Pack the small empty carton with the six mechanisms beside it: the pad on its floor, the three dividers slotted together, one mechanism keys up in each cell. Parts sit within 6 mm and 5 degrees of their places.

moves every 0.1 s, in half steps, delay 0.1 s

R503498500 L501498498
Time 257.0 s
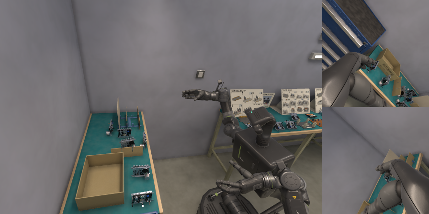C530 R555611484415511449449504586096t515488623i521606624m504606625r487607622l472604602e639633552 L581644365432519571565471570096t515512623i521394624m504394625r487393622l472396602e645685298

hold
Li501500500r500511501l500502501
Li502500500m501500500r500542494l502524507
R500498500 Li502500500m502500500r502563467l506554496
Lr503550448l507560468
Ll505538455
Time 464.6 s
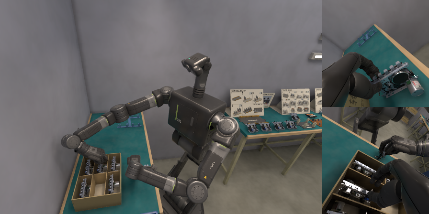C530 R425691412498599513599500513016t515532624i523562626m506562626r490541565l478539559e447635457 L478706416497597525513525404010t515465624i523441625m505438626r490458556l478458551e554672362

hold
Rl500500501
R503496502t500499500m500501500 L503496500
R507492511498506503500t500494500i500506500m500506500 L503482500
R510484526493512505500t500488500i500511500m500512500e471500572 L503460500
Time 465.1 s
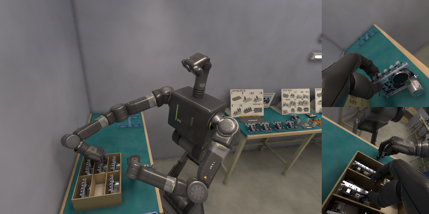C530 R425691412498599513599500513017t515531624i523563626m506563626r490540566l478539560e446636460 L478706416497597525513525404010t515465624i523441625m505438626r490458556l478458551e554672361

R515480540488516509500t500484500i500516500m500516500e466498608 L502436501502492501500m500515492
R520476549483520515500t500482500i500517500m500517500 L502418501500480500500
R522476550478522518500t500487500i500513499m500513500 L504414501501470498500
R521474547475524519500 L506416499501464498500
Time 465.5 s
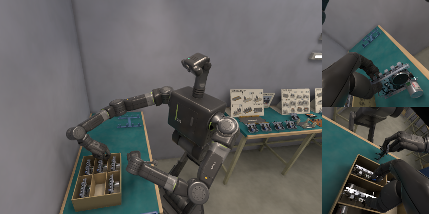C530 R427687419491599505600509501055t515512625i523582626m507582626r490540566l478539560e440636484 L478693416494597524522525406010t515465624i523441625m505438626r490458556l478458551e555669357

R521476545475524519500 L502424497503462500500
R521476545474524517500 L498428493503462500500
R520476549473526515500 L487440484503460500500
R519474553474528507500 L474452475501460498500
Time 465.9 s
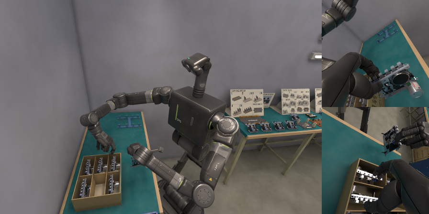C530 R430682428478597490596520482064t515508624i523586625m507587626r490540566l478539560e441635508 L478678415488596524546526415010t515465624i523441625m505438626r490458556l478458551e558667353

R521472555480530500500 L465470467501462498500
R519470556486530489500 L459484462503462500500
R519470550493530479500 L457496461503460500500
R516470548498528473500 L458498459503460500500
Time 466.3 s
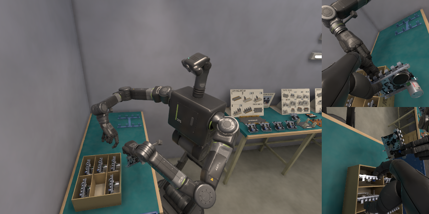C530 R433677439477596483591515460064t515508624i523586625m507587626r490540566l478539560e447631526 L470674409483596521567527431010t515465624i523441625m505438626r490458556l478458551e557665352

R514472544505526471500 L459496462501460498500
R512476543508526471500 L459496462501462498500
R514476544510524472500 L457498464500462500500t503478492i499511496m500516492
R515474545508524473500 L457498461500460500500
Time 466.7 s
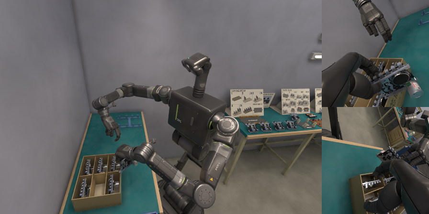C530 R436672448493599489583499444064t515508624i523586625m507587626r490540566l478539560e450628534 L461674400479596517583527452010t515465624i523441625m505438626r490458556l478458551e556665353

R515476542508522481500 L457496464502460501500
R514478537504518488500 L457496461502460501500
R510486523502510494500 L457498461501462498500
R507492511 L454498458501462498500
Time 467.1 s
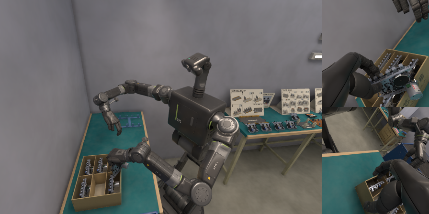C530 R439668456504600493574492433064t515508624i523586625m507587626r490540566l478539560e454624540 L451674393475596512593527476011t515465624i524441625m506438626r490458556l478458551e552665356

L451496459500460500500
L449496455500460500500
L449496455502462501500
L449496455502464501500
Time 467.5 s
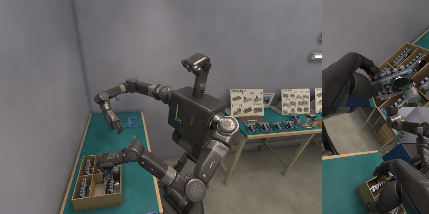C530 R439668457505600493573492432064t515508624i523586625m507587626r490540566l478539560e454624540 L441674384474596505597526502010t515465624i524442625m506438626r490458556l478458551e545664360

L457500464500472500500
L468502472500480500500t504477491m499516491
L482502484500488500500
hold
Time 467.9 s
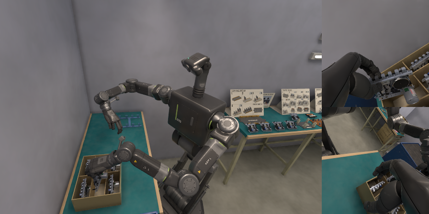C530 R439668457505600493573492433064t515508624i523586625m507587626r490540566l478539560e454624540 L432675377474596501595526520010t515465624i524442625m506438626r490458556l478458551e540662364

hold
hold
hold
L504478498508500503500
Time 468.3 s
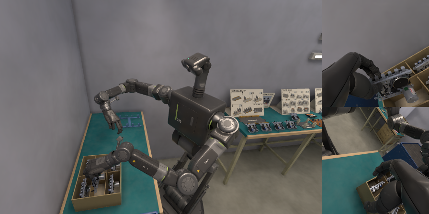C530 R439668457505600493573492433064t515508624i523586625m507587626r490540566l478539560e454624540 L432675376474596501594526521010t515466624i524442625m505438625r490458556l478458551e540662364

L504460495516500505500
L502468491524500509500
L503494490528500510500
L502520491527500508500
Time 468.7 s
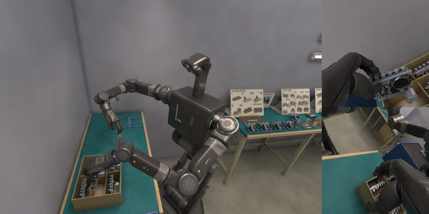C530 R439668457505600493573492433064t515508624i523586625m507587626r490540566l478539560e454624540 L432670376470595512593527524010t515466624i524442625m505438625r490458556l478458551e542662363

L502530494521500506500
L504524498
hold
hold
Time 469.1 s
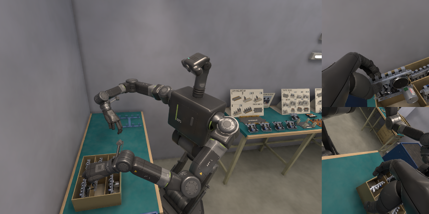C530 R439668457505600493573492433064t515508624i523586625m507587626r490540566l478539560e454624540 L432675375467591523592527527010t515466624i524442625m505438625r490458556l478458551e544666364

hold
hold
L503502500503498502500
L504506501
L506514502504498501500
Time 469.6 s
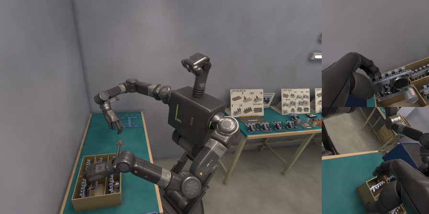C530 R439668457505600493573492433064t515508624i523586625m507587626r490540566l478539560e454624540 L432676375466591523592527528010t515466624i524442625m505438625r490458556l478458551e545667364

L504518501
L503526500
L503530500
L503532500
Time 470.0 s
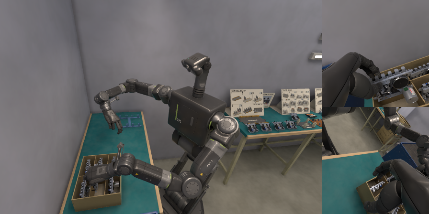C530 R439668457505600493573492433064t515508624i523586625m507587626r490540566l478539560e454624540 L432680375466591524592527529010t515466624i524442625m505438625r490458556l478458551e546669365

L503530500
L503518500
hold
hold
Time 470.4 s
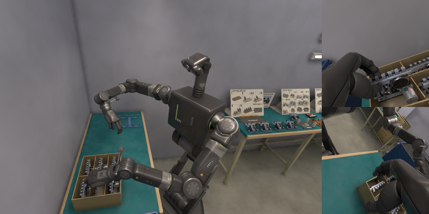C530 R439668457505600493573492433064t515508624i523586625m507587626r490540566l478539560e454624540 L432686375466591524592527529010t515466624i524442625m505438625r490458556l478458551e547670366

L506512499
L506528499
L506550499e511514506
L504558501500498503500e511514509
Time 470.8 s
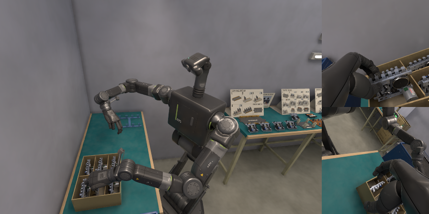C530 R439668457505600493573492433064t515508624i523586625m507587626r490540566l478539560e454624540 L432690375466591524592527529010t515466624i524442625m505438625r490458556l478458551e548672367

L506562499e511516511
L504552501m500517491
L503538500500500500500
L503522500
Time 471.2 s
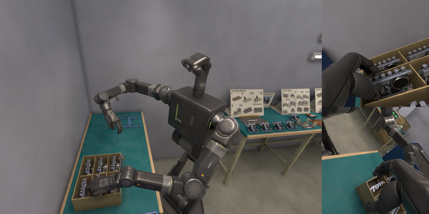C530 R439668457505600493573492433064t515508624i523586625m507587626r490540566l478539560e454624540 L432703375465591524591528530010t515466624i524442625m506438625r490458556l478458551e550675369

L503508500
hold
R501498498
hold
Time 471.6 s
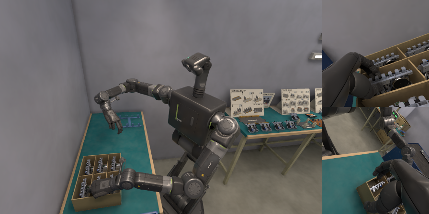C530 R439668457505600493573492433064t515508624i523586625m507587626r490540566l478539560e454624540 L433704375465590524591528530010t515466624i524442625m506438625r490458556l478458551e550675369

hold
Lt502488497i499505499m500509496
Lt499500500i500501500m500501500
Lt500501500i500499500m500499500
L501500498t500501500i500498500m500498500
Lt500501500m500497500
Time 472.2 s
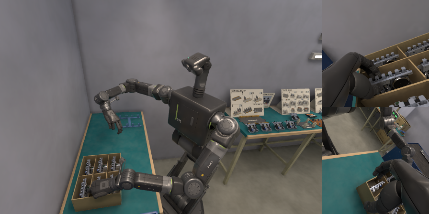C530 R439668457505600493573492433064t515508624i523586625m507587626r490540566l478539560e454624540 L433704375465590524591528530013t515467625i524440625m506438626r490458556l478458551e550675369

hold
hold
hold
Lt500501499
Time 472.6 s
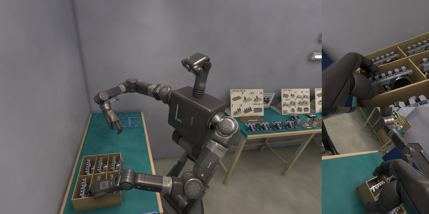C530 R439668457505600493573492433064t515508624i523586625m507587626r490540566l478539560e454624540 L432704375465590524591528530016t515469625i524439625m506435626r490458556l478458551e550675369

hold
hold
L503494500
L503490500
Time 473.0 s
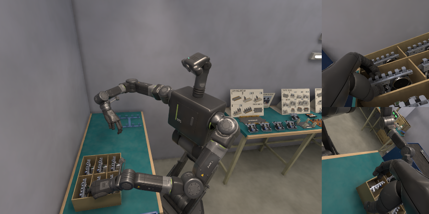C530 R439668457505600493573492433064t515508624i523586625m507587626r490540566l478539560e454624540 L432704375465590524591528530017t515469624i524439625m506435626r490458556l478458551e550675369

L503484500i500499500r500501501l500501501
L503478500m500502500r500503503
L503470500i500499500r500502506l501502505
L501460498i500499500l501501503
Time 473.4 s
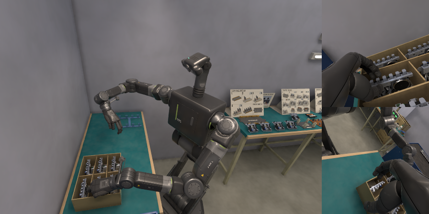C530 R439668457505600493573492433064t515508624i523586625m507587626r490540566l478539560e454624540 L433701375465590524591528530017t515469624i524439625m506437626r490460559l478460553e550674369

L501450498r500500503l501501506
L502450501r500500502
L502460501r500500502l500501504
L503472500r500500502l500500502
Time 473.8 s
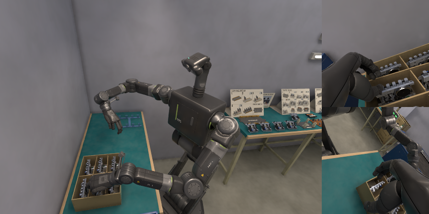C530 R439668457505600493573492433064t515508624i523586625m507587626r490540566l478539560e454624540 L432692375465590524591528530017t515469624i524438625m506437626r490460563l479461559e549672367

Lr500500502
Lr500500502
hold
hold
L502474501497498500500t500506501i500493500m500494500
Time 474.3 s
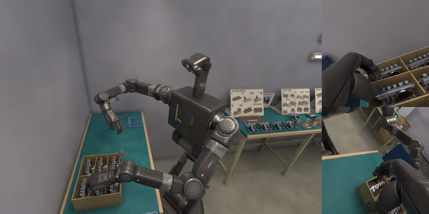C530 R439668457505600493573492433064t515508624i523586625m507587626r490540566l478539560e454624540 L432690375465590524591528530017t515469624i524438625m506437626r490460566l479461560e549672367

L504448501496496499500t500511501i500488500m500488500
L515416497490494500500t500516500i500484500m500484500
L531406489484492498500t500518500i500483500m500483500
L558412475480488497500i500487500m500488500e516474451
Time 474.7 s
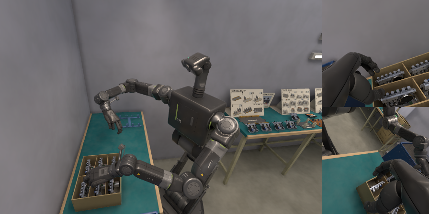C530 R439668457505600493573492433064t515508624i523586625m507587626r490540566l478539560e454624540 L435677374465592517590529531050t515485625i524421626m506420626r490460566l479461560e547669364

L584436464478486495500i500493500e541476435
L602466455475486496500e559498447
L608482453475486496500e570514463
L611496453478486495500
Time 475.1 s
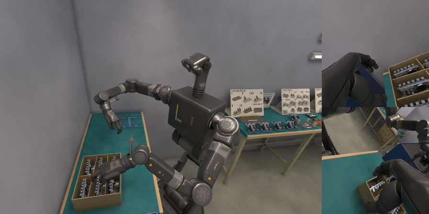C530 R439668457505600493573492433064t515508624i523586625m507587626r490540566l478539560e454624540 L453668366466594498588533535063t515492625i524414626m506414626r490460566l479461560e558668354

L611498453481488495500
L610500452484490495500
L612500448487490497500
L612502448493492499500
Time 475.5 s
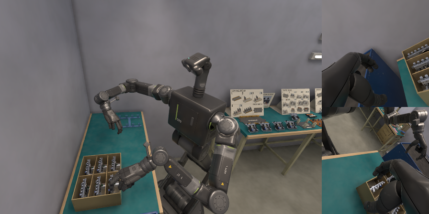C530 R439668457505600493573492433064t515508624i523586625m507587626r490540566l478539560e454624540 L477668355468593483585536539064t515493625i524414626m506414626r490460566l479461560e576670348

L612502448497492498500
L611502447501494498500
L611500447503496500500e631466476
L612500446506496499500
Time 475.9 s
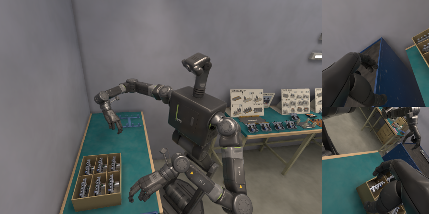C530 R439668457505600493573492433064t515508624i523586625m507587626r490540566l478539560e454624540 L496668346469593483584536542064t515493625i524414626m506414626r490460566l479461560e600667343

L611500447506496499500
L605500448504496498500
L598500453501496498500
L577500464
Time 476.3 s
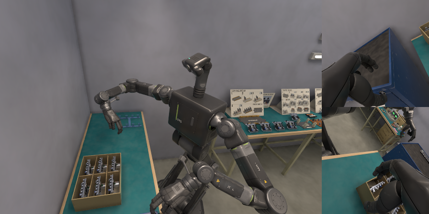C530 R439668457505600493573492433064t515508624i523586625m507587626r490540566l478539560e454624540 L518668336470594484582534545064t515493625i524414626m506414626r490460566l479461560e628653343

L553500475
L527500485
hold
hold
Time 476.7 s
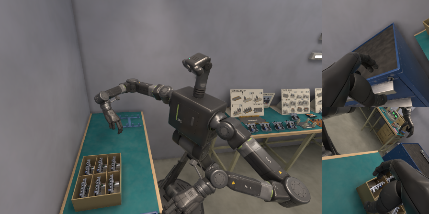C530 R439668457504600493573492433064t515508624i523586625m507587626r490540566l478539560e454624540 L525668332470594484582534545064t515493625i524414626m506414626r490460566l479461560e638642344

hold
hold
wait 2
L498500499
hold
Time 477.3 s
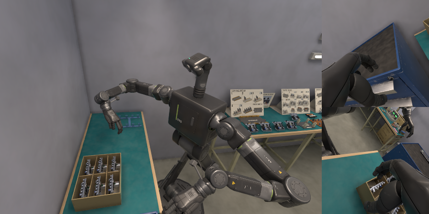C530 R439668457504600493573492433064t515508624i523586625m507587626r490540566l478539560e454624540 L525668332470594484582534545064t515493625i524414626m506414626r490460566l479461560e637643344

hold
hold
hold
hold
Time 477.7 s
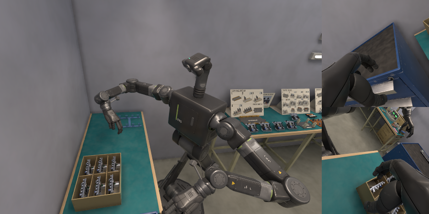C530 R439668457504600493573492433064t515508624i523586625m507587626r490540566l478539560e454624540 L525668332470594484582534545064t515493625i524414626m506414626r490460566l479461560e637643344

hold
hold
hold
hold
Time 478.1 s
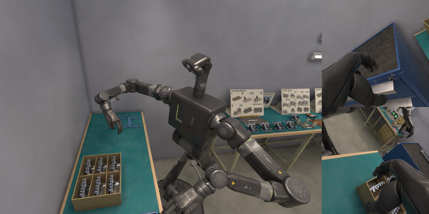C530 R439668457504600493573492433064t515508624i523586625m507587626r490540566l478539560e454624540 L525668332470594484582534545064t515493625i524414626m506414626r490460566l479461560e637643344

done
